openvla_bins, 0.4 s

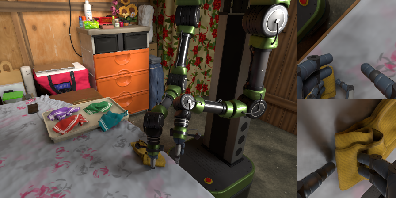R 26 306 1004, 3 74 67, 9 -67 73, 34, tips 0 -26 145, 12 25 147, -12 25 147. L 132 250 900, 0 91 41, -27 40 -88, 45, tips 0 32 146, 12 -30 146, -12 -30 147. Base. Camera 1192, 0 -91 -41

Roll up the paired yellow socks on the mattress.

128 129 129 128 128 128 68 128 128 128 128 128 128 128 128 128 128 128 128 128 128 128 91 128 128 128 128 128 128 128 128 128 128 128 128
